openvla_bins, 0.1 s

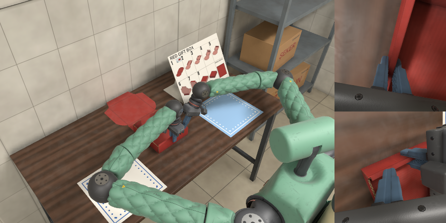R 87 75 1595, -39 87 31, -64 -1 -77, 0. L 31 141 1587, 0 74 67, -67 -50 55, 9. Base. Camera 1214, 0 -74 -68

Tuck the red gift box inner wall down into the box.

127 129 130 128 128 128 1 128 128 128 128 128 128 15 128 128 128
